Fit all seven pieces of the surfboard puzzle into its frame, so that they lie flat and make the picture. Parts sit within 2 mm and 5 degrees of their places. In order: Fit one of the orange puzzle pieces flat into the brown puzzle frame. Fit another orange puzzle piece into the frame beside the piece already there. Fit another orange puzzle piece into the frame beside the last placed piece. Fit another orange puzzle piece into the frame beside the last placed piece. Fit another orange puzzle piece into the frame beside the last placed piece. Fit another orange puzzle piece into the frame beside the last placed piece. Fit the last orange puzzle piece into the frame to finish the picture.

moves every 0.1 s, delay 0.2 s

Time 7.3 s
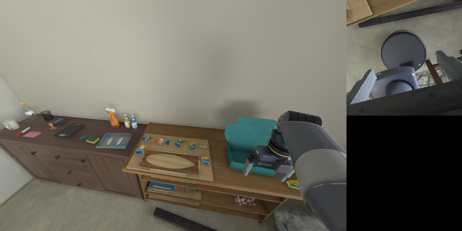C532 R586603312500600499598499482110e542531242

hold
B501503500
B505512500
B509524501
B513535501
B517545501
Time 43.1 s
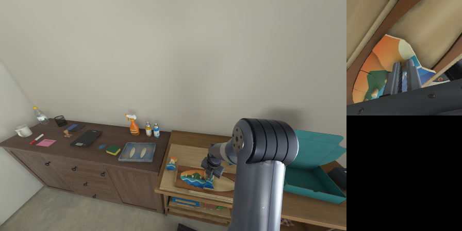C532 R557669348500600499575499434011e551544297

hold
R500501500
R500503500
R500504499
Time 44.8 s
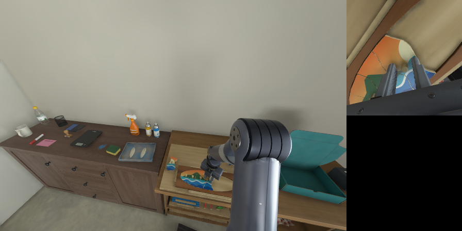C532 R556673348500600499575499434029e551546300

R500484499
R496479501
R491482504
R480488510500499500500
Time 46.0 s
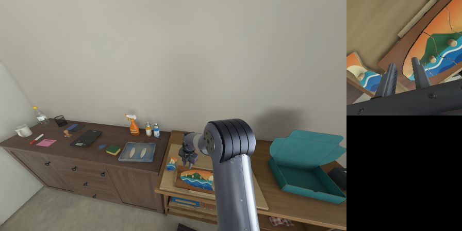C532 R519664367501600499580499440029e534551305

R460503520501497501500
R473505514501498501500
R485506508
R494505503
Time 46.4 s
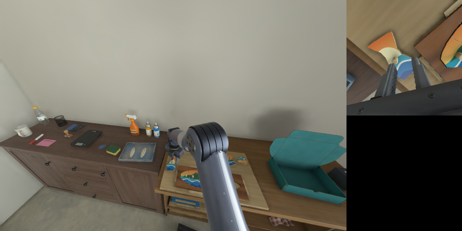C532 R503665375501600499582499443029e526557310

R499503500
hold
R501499499
hold
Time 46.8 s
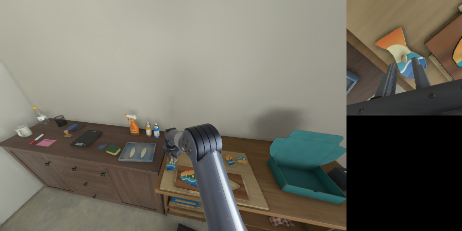C532 R500667377501600499582499443029e524560312

R501503500
R502509501
R503513501
R502513500
R501509499
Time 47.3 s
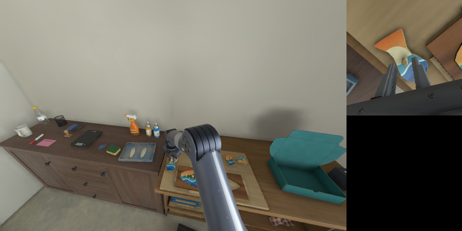C532 R500670377501600500582499443029e524561313

R501505499
hold
R501500499
R501499499500500500471
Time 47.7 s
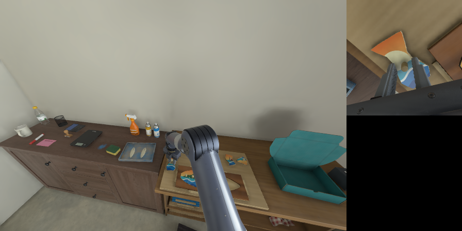C532 R501674377501600499582499443029e523563315

hold
hold
hold
hold
hold
